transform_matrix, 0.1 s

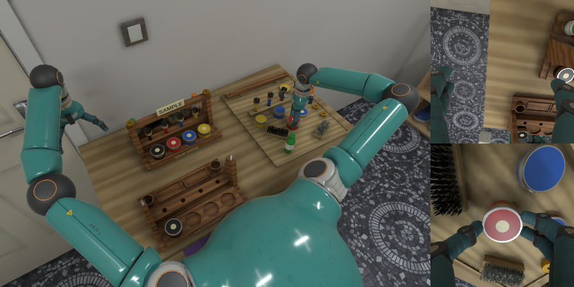R 406 -507 53, 0 -3 -100, 65 -76 2, 47, tips 0 -33 146, 12 31 147, -12 31 147. L 645 238 225, 0 0 -100, 0 -100 0, 126, tips 0 75 145, 12 -74 147, -12 -74 147. Base. Camera -68 218 924, 51 -35 -79, -58 -82 -1
right matrix: 0.762 0.648 0.001 0.406 0.647 -0.762 -0.031 -0.507 -0.019 0.024 -1.000 0.053; gripper: 0.047; thumb: 0.000 -0.033 0.146; index: 0.012 0.031 0.147; middle: -0.012 0.031 0.147
left matrix: 1.000 0.000 -0.003 0.645 0.000 -1.000 -0.004 0.238 -0.003 0.004 -1.000 0.225; gripper: 0.126; thumb: 0.000 0.075 0.145; index: 0.012 -0.074 0.147; middle: -0.012 -0.074 0.147
base: 0.000 0.000 0.000

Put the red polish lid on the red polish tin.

right matrix: 0.762 0.648 0.003 0.406 0.648 -0.761 -0.030 -0.507 -0.018 0.025 -1.000 0.053; gripper: 0.033; thumb: 0.000 -0.022 0.144; index: 0.012 0.023 0.146; middle: -0.012 0.023 0.146
